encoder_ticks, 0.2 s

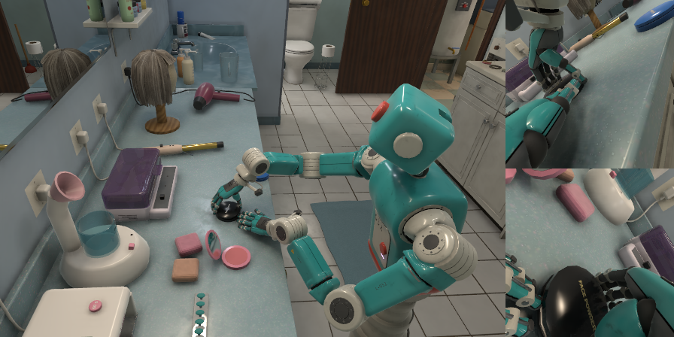R joints 55 44 -34 93 52 -73 13, 451 -187 832, 3 4 -100, 97 25 4, 63, tips 6 -7 81, 12 68 82, 1 65 82, -10 60 80, -18 58 72. L joints 47 4 -55 97 29 -59 35, 358 -133 805, -2 -43 -90, -80 55 -24, 20, tips 37 -69 49, 17 -95 64, 1 -102 66, -12 -96 64, -26 -81 57. Torso joints 255. Camera 452 565 1483, -7 -83 -56, -100 7 3
2673,2544,1665,3101,2637,1220,2201,63,6,-7,81,12,68,82,1,65,82,-10,60,80,-18,58,72,2586,2096,1422,3149,2380,1374,2441,20,37,-69,49,17,-95,64,1,-102,66,-12,-96,64,-26,-81,57,255

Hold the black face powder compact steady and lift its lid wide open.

2680,2541,1662,3097,2648,1207,2198,49,10,24,82,13,41,82,2,45,79,-9,54,80,-18,58,72,2601,2087,1413,3135,2380,1356,2435,22,37,-69,49,17,-95,64,1,-105,63,-11,-96,64,-26,-81,56,255
